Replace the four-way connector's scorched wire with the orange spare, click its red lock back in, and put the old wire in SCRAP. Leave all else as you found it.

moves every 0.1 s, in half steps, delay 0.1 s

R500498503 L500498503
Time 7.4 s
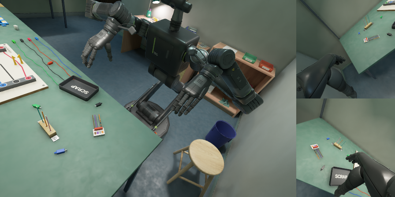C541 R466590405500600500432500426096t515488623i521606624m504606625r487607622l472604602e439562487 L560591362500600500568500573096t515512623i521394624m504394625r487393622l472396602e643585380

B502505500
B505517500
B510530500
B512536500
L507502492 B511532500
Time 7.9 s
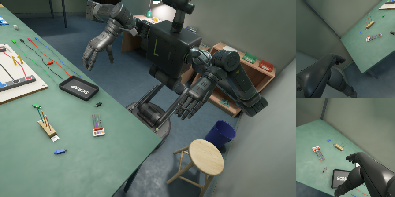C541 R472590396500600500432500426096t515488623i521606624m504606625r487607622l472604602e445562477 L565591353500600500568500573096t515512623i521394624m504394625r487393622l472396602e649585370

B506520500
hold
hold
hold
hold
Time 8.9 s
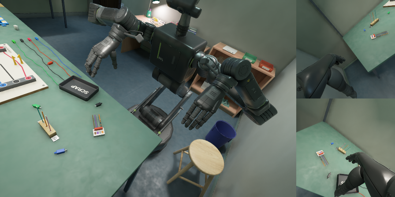C541 R474590391500600500432500426096t515488623i521606624m504606625r487607622l472604602e447562473 L568591348500600500568500574096t515512623i521394624m504394625r487393622l472396602e651585366

hold
Lt502499500i500501500m500501500r500501500l500501500
Lt499488501m500515501r500510501l500510505
Lt498477502i501514503m500517501r499517503l497514506
Lt498462502i502517504m499513502r497517502l496515506
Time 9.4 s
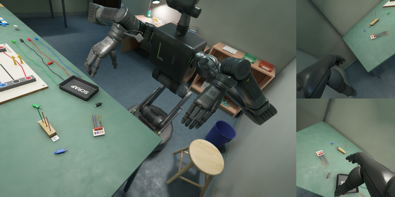C541 R474590391500600500432500426096t515488623i521606624m504606625r487607622l472604602e447562473 L568591348500600500568500573090t515504624i521396625m504403626r487399622l472402605e651585366

Lt500468500i501517503m499516499r497517501l497515504
Lt501477499i500517501m500516498r499517499l498515503
Li499517500m501516497r501516498l500515502
Li499517499m501515496r502516497l502514501
Li499516498m501515495r502515496l504514499
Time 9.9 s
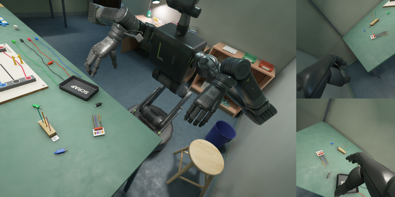C541 R474590391500600500432500426096t515488623i521606624m504606625r487607622l472604602e447562473 L568591348500600500568500573025t515467625i522426628m504427624r485427623l468426612e651585366

Li499512498m501514494r502515495l505513498
Li500507498m500514493r502514494l505513497
Li500503499m500513492r502514493l505512496
Lm500512491r501513492l505512495
Lm501511491r501512491l505512494
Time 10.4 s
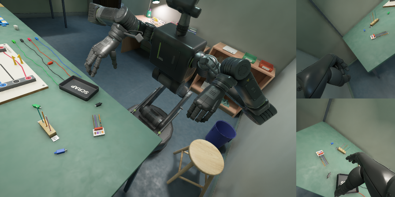C541 R474590391500600500432500426096t515488623i521606624m504606625r487607622l472604602e447562473 L568591348500600500568500573005t515466625i521440626m505450613r489451613l475448607e651585366

Lm500510490r502511491l504511494
Lm500510490r502510490l504511493
L499494506m500509489r501510490l504510492
Lm500508489r501509489l504508493
Lm500507489r501508489l503505494
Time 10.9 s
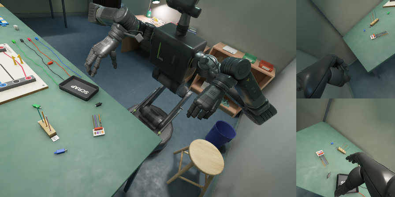C541 R474590391500600500432500426096t515488623i521606624m504606625r487607622l472604602e447562473 L568591348500600500568500573000t516467625i521440626m505465599r491469598l481466597e651585366

Lm500505490r501505490l503502495
Lm501503491r500503492l503501496
Lm501502493r500501494l503501496
Rm500499500 Lm501501494r500500494l502500496
Ri498500500m500485500r500492501l500499501 Lm500500494r500500495l502500496
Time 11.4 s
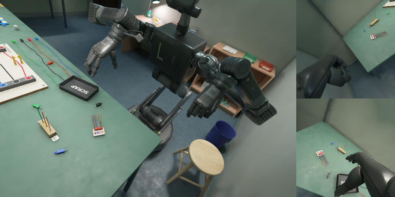C541 R474590391500600500432500426096t515488623i521606624m504606625r487607622l472604602e447562473 L568591348500600500568500573000t516467625i521440626m505470588r492475584l482471587e650585365

Ri496500500m500453485r500462496l502480507 Lm500500494r500500495l502500496
Ri495500500m501445465r502438471l505448498 Lm500500494r500499495l503500496
Rm502460454r502448450l507438471 Lm500499495r500499495l503500495
Ri498500500m502484465r503475452l505460452 Lm500499495r499499496l502500495
Lm500499495r499498496l502500496
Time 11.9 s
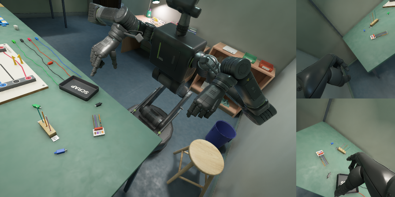C541 R474590391500600500432500426072t515488623i516604624m505546584r490541583l478542588e447562473 L568591348500600500568500573000t515466625i521440626m505469580r492474577l482472581e651585365

Rl500501483 Lm500498495r499498496l502500495
Rl501500498 Lm500498496r500498496l502500495
R500502497497502500500t500505501i500495501r500500499l500501498 L492500503501502502500m500499499r500499499l502500498
R501510489493504495500t500511501i500489501 L480506500505504503500m500499499r500499499l502499498
R503524475488508491500t500512501i500488501 L455516495511506507500m500499499r499499499
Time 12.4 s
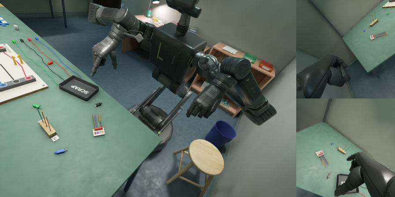C541 R474591390500600499432500427067t515491624i515602625m506544575r490540567l479539561e447562473 L567591348499600500568500573000t515466625i521440626m505466574r492471572l482472576e650585365

R503536459482514486500t500511499i500488495 L429524490519510511500
R505548445475518484500t500510494i500487487 L407532489524512514500m500499499r499499499l502500498
R506556437471522479500t500512486i500487483 L395536489528514516500m500499499r500499499l502500498
R506558437468522479500t501511484i501492488 L390538487526514517500m500499499r500499499
R508558435468522479500t500504491 L390540487526516517500m500499499r500499499l502500498
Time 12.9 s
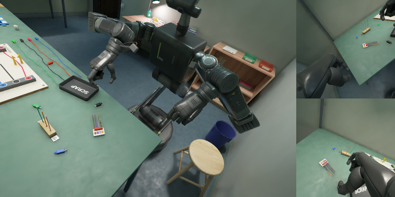C541 R476603375514597478421497439033t516513612i516578609m506544575r490540566l478540560e448574468 L544600346489597522576494565000t515466625i521440626m505465572r491470569l482471573e630599357

R508558435468522479500t500503496i500501500 L392540489526514517500m500499499r499499499
R508560435468522479500t500503498i500498499m500500499r500501499l501500499 L392540489528514519500m500499499r499499499
R507558438470522481500t500502498i500499500r500501500l501500500 L392540486528514519500r500499499l502499499
R507558441472520481500t500501500i500498499 L390540487528516519500r500499499l502499499
R508558448475518484500t500501499i500501500 L390540487528514519500r500499499l502499499
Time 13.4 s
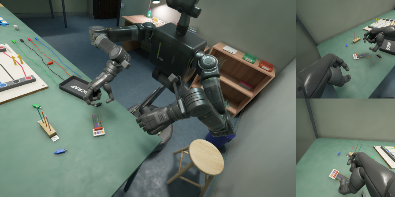C541 R478616360522586454412498453028t516517607i516576607m506544574r490540566l479540559e451586463 L519609343481588544584492554000t515466625i521440626m505463571r491468567l482471572e613608356

R506556459481514489500m500500501 L390540487526514517500r499499499l501499498
R505554471487510493500i500501500 L396542488524512517500r499499499
R504550479491506495500 L406542490522512515500r499499499
R501542489 L424542491518508514500r500499499l502500498
R502528493496502498500 L442542495513506510500r500499499
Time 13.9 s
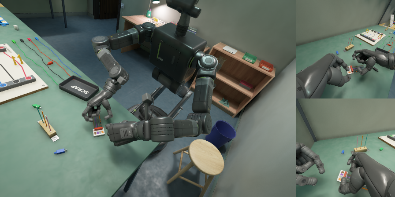C541 R479630350524577441407500462028t516518606i516577607m506544575r490541566l479540560e456598459 L494619341477573564591493541000t515466625i521440626m505463571r491467565l481470570e590613358

R500516497 L456542496508504507500r500499499
L465542497505502503500r500499499l501499499
L473536498502502503500l501499499
L480526500502502503500l501499499
L490512500l501499498
